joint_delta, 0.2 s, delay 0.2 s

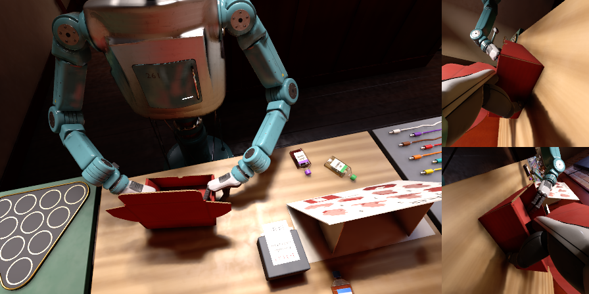R joints 28 32 -40 99 55 -56 -60, 470 -116 22, 35 -1 -94, 5 100 1, 24, tips 13 31 123, 21 71 125, 4 69 125. L joints 21 33 -35 94 79 -39 -92, 481 111 20, 53 -24 -81, 4 97 -26, 5, tips 17 -39 123, 21 -58 123, 4 -60 126. Torso joints 277. Base. Camera 785 152 808, -57 0 -82, 8 100 -6

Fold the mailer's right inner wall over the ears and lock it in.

R489508511486543524466476t505535483i500476492m501485496 L483496502494511526444495t501481492i500510496m501509496 B500500500
